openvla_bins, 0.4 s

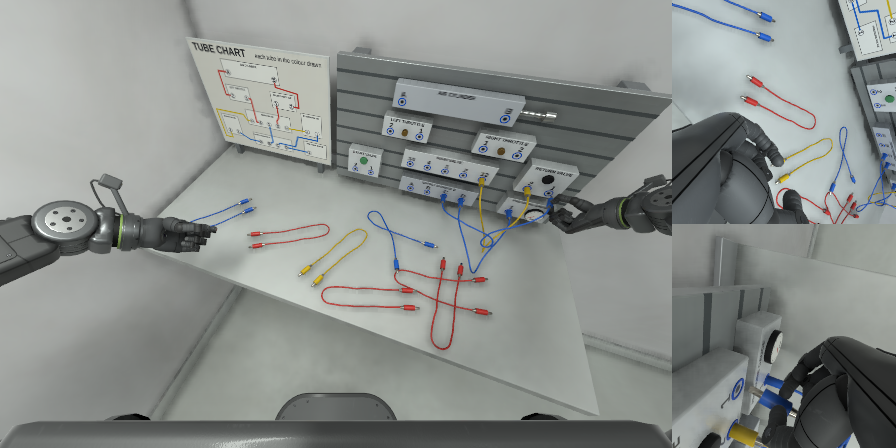R 523 -48 629, -59 -47 66, 24 67 70, 3, tips 15 27 91, 16 47 91, 5 38 52, -9 36 47, -18 35 43. L -238 10 497, 100 3 9, 9 -9 -99, 14, tips 14 -21 90, 14 -59 92, 5 -36 63, -8 -33 56, -18 -32 50. Base. Head 0 52. Camera 613, 0 -62 -78

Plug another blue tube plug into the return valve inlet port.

125 124 131 128 128 128 0 128 128 128 128 128 128 128 128 128 128 128 128 128 128 128 128 128 128 128 128 128 46 128 128 128 128 128 128 128 128 128 128 128 128 128 128 128 128 128 128 128 128
